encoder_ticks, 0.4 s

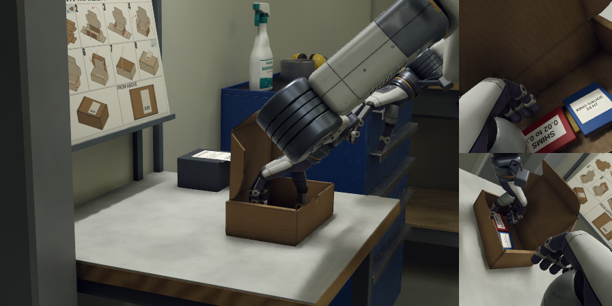R joints -3 86 -48 138 -10 -13 62, 320 -199 146, 21 23 -95, 63 72 31, 61, tips 15 9 125, 21 85 126, 4 84 125, -12 85 122, -27 87 110. L joints 45 31 -92 113 6 -81 90, 429 53 42, 2 0 -100, -100 3 -2, 57, tips 15 -10 125, 21 -83 126, 4 -83 126, -13 -83 122, -28 -85 109. Torso joints 801. Base. Camera -64 1410 477, 40 -89 -22, -91 -41 1
2009,3028,1504,3618,1931,1901,2749,61,15,9,125,21,85,126,4,84,125,-12,85,122,-27,87,110,2561,2404,999,3337,2111,1127,3070,57,15,-10,125,21,-83,126,4,-83,126,-13,-83,122,-28,-85,109,801,0,0,2048

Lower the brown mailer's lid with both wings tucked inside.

2010,3029,1503,3618,1935,1901,2747,61,15,9,125,21,85,126,4,84,125,-12,85,122,-27,87,110,2600,2418,1029,3445,2167,1030,3054,56,15,-11,125,21,-82,126,4,-83,126,-13,-83,122,-28,-85,109,800,0,0,2048
